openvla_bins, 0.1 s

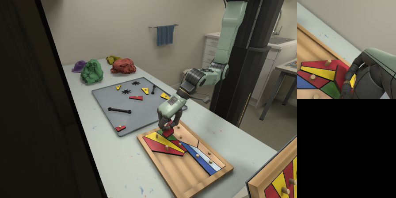R 91 138 721, -6 85 52, -88 20 -43, 0, tips 22 41 128, 25 67 130, 8 54 75, -14 51 67. Base. Camera 566, -2 -85 -53

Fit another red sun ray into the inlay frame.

132 138 113 127 132 131 1 128 128 128 128 128 128 128 128 128 128 128 128 128 128 128
